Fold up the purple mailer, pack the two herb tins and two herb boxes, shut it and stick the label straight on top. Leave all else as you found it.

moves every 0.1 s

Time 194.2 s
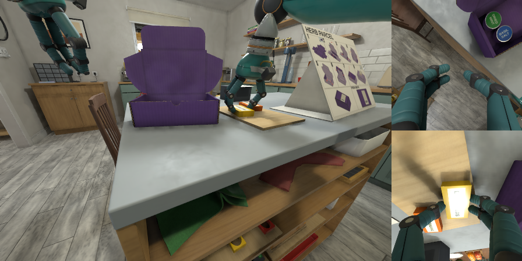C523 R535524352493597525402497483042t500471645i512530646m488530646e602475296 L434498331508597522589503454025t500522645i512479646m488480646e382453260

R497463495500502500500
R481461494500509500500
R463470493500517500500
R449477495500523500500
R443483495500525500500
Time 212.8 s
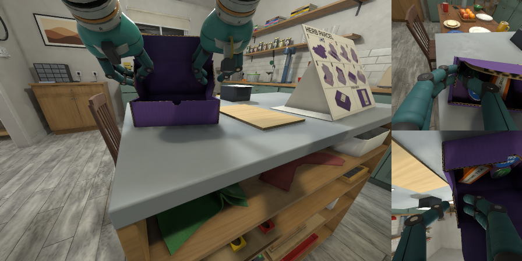C523 R510502340491562578400495493026t500478645i512521647m488521646e589466303 L463503336489554583598495517000t500507644i512495646m488492645e397458275

R501490487
R506488487 Li500525485m500521489
R525489494
R541490503498499500500
R534485505489497504500
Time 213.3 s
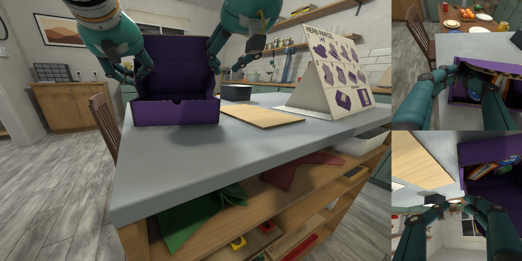C523 R517497335491562578400495493026t500478645i512521647m488521646e600461297 L463503336489554583598494516000t500507644i512495646m488492645e397458275

R516477503479494509500
R500474502474493511500
R491474501473492512500
R488474501473492513500
R489476501473492513500
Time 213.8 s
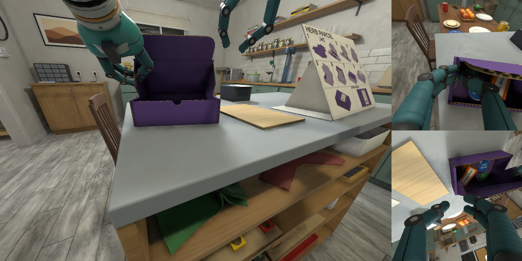C523 R520483336467586540405470488026t500478645i512521647m488521646e608453290 L463503336489555583598495516000t500507644i512495646m488492645e397458275

R488476500472491512500
R487477500473492512500e479501515
R481479500473492512500e474502517
R473482499475492511500
R460493499483495507500
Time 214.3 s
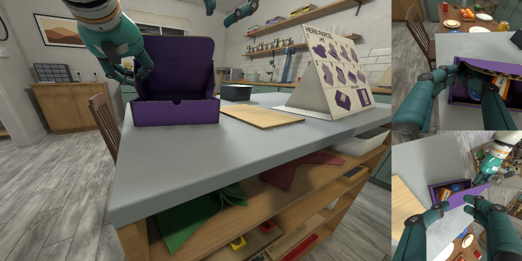C523 R510471334445583488417444496026t500478645i512521647m488521646e595455299 L463503336489555583598495517000t500507644i512495646m488492645e397458275

R450503499493498503500
R448510498498500501500 Li500526484
R453514497e469502510
R468519498
R483520499
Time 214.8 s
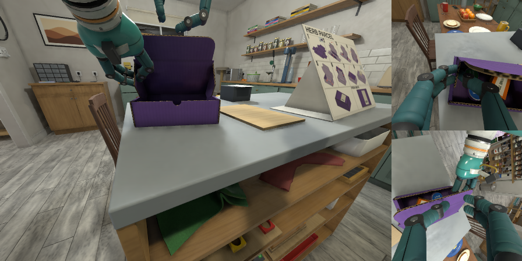C523 R487475333443580481418442498026t500478645i512521647m488521646e577457306 L463503336489555583599495516000t500507644i512495646m488492645e397458275

R494515500 L500501500500500500500
hold
Rt500499501
Rt500498501
Lt500479488i500520488m500516492
R501501500500499500500t500497501 Lt500493497i500507497m500506498
